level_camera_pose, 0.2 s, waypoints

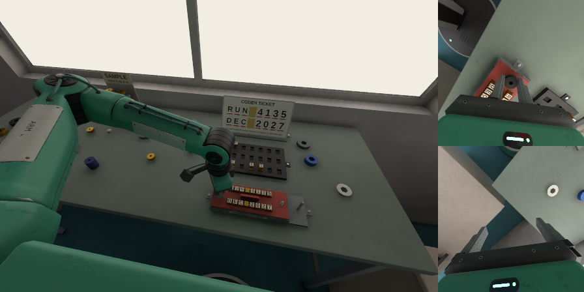R 602 328 197, 0 100 -1, -70 1 71, 110. L -4 506 290, -1 100 0, -30 -1 95, 28. Base. Camera 558, 0 72 70, 100 0 0
R650582299500600499430501571110 L499627322499600500470499595028 B500500500

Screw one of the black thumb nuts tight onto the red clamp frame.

L499626322500600500471500596024
